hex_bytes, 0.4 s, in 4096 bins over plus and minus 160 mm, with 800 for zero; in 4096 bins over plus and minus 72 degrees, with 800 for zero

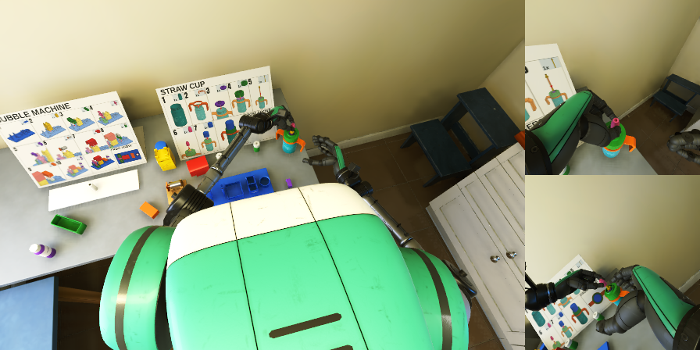R 173 866 523, -88 24 40, 41 1 91, 81, tips 15 -1 124, 21 95 125, 4 95 125, -13 95 122, -27 93 108. L 112 887 640, 64 77 -4, -8 1 -100, 3, tips 15 -35 124, 16 -61 125, 6 -45 62, -10 -43 56, -22 -42 51. Base. Camera 1849, 0 90 44, 100 0 0

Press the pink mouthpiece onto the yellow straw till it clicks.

8008008008008008002638008008008008008008008008008008008008008008007E17FD827800800800FEB800800800800800800800800800800800800800800800800800800
